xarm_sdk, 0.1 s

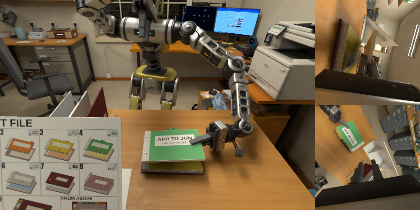R 440 133 1210, 59 13 -80, 81 -5 59, 24. L 538 352 874, 58 -81 -8, 2 -8 100, 8. Base. Camera 995 362 1327, -80 -26 -55, -31 95 1
right.set_servo_cartesian([440.0, 133.4, 1209.7, 143.8, -7.6, 92.3])
right.set_gripper_position(183)
left.set_servo_cartesian([538.3, 352.0, 874.1, 94.7, -1.7, 35.5])
left.set_gripper_position(59)
base.move(0.0, 0.0, 0.0)

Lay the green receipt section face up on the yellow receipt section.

right.set_servo_cartesian([441.0, 130.4, 1207.3, 144.1, -8.1, 91.5])
left.set_servo_cartesian([538.3, 352.0, 873.1, 94.8, -1.8, 35.5])
left.set_gripper_position(0)
